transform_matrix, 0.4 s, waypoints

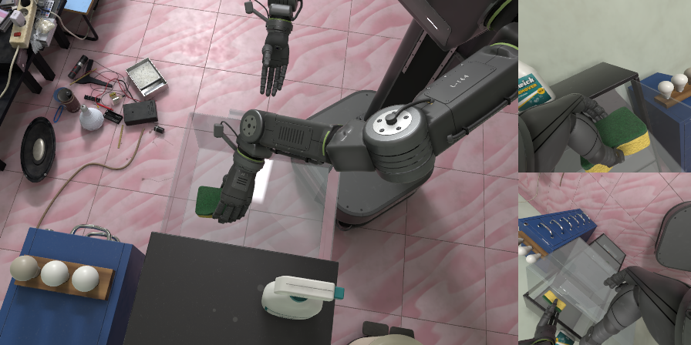R 381 -128 869, 65 75 14, 9 11 -99, 81, tips 13 -10 103, 18 85 105, 4 89 105, -11 90 102, -23 85 87. L 627 81 854, 37 -9 -93, -63 -76 -18, 52, tips 13 -5 105, 18 -70 106, 3 -70 106, -11 -67 102, -24 -67 92. Camera 723 362 1804, -20 -29 -93, -85 53 2
right matrix: 0.756 0.086 0.649 0.381 -0.655 0.105 0.748 -0.128 -0.004 -0.991 0.136 0.869; gripper: 0.081; thumb: 0.013 -0.010 0.103; index: 0.018 0.085 0.105; middle: 0.004 0.089 0.105; ring: -0.011 0.090 0.102; little: -0.023 0.085 0.087
left matrix: 0.684 -0.630 0.368 0.627 -0.648 -0.756 -0.092 0.081 0.336 -0.175 -0.925 0.854; gripper: 0.052; thumb: 0.013 -0.005 0.105; index: 0.018 -0.070 0.106; middle: 0.003 -0.070 0.106; ring: -0.011 -0.067 0.102; little: -0.024 -0.067 0.092

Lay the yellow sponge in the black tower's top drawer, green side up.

right matrix: 0.749 0.089 0.657 0.380 -0.663 0.098 0.742 -0.128 0.002 -0.991 0.132 0.869; index: 0.018 0.089 0.104; little: -0.023 0.088 0.085
left matrix: 0.681 -0.633 0.367 0.621 -0.650 -0.754 -0.094 0.086 0.337 -0.175 -0.925 0.738; gripper: 0.036; thumb: 0.012 -0.011 0.105; index: 0.018 -0.068 0.106; middle: 0.003 -0.069 0.105; ring: -0.011 -0.065 0.102; little: -0.023 -0.067 0.092
